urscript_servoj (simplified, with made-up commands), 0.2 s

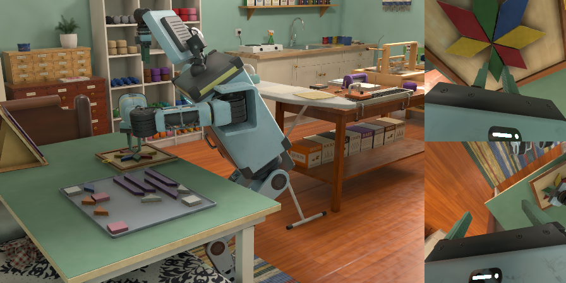R joints 52 128 17 108 140 -110 26, 293 -403 1196, 0 0 -100, 0 100 0, 110. L joints 117 1 -87 97 86 -94 -20, 408 -78 854, 0 0 -100, 90 -43 0, 31. Torso joints 338. Base. Camera 646 1889 1455, -28 -92 -28, -96 29 -1
right: servoj([0.9008, 2.2343, 0.2960, 1.8825, 2.4365, -1.9129, 0.4532])
right: rq_move(0)
left: servoj([2.0409, 0.0225, -1.5117, 1.6939, 1.4940, -1.6379, -0.3500])
left: rq_move(184)
set_torso([0.338])
set_base([0.000, 0.000, 0.0000])

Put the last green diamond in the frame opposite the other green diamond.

left: servoj([2.0397, 0.0225, -1.5131, 1.6944, 1.4923, -1.6370, -0.3492])
left: rq_move(160)
